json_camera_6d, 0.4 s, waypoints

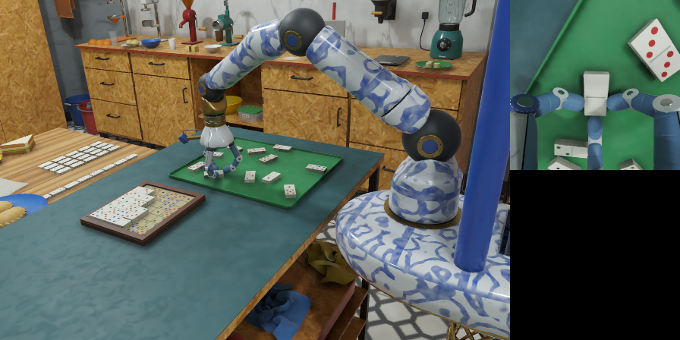R -100 10 1261, 5 91 42, 40 -40 82, 26, tips 0 -22 132, 20 13 132, -14 8 130. Base. Camera 546, -5 -91 -42
{"arm": {"position": [-0.100, 0.010, 1.261], "rotation": [-0.914, -0.126, 0.386, 0.403, -0.400, 0.823], "gripper": 0.026, "thumb": [0.000, -0.022, 0.132], "index": [0.020, 0.013, 0.132], "middle": [-0.014, 0.008, 0.130]}, "base": [0.000, 0.000, 0.000]}

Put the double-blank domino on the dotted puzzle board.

{"arm": {"position": [-0.100, 0.005, 1.259], "rotation": [-0.914, -0.129, 0.385, 0.404, -0.400, 0.823], "gripper": 0.011, "thumb": [0.000, -0.019, 0.131], "index": [0.017, 0.009, 0.130], "middle": [-0.014, 0.008, 0.130]}, "base": [0.000, 0.000, 0.000]}
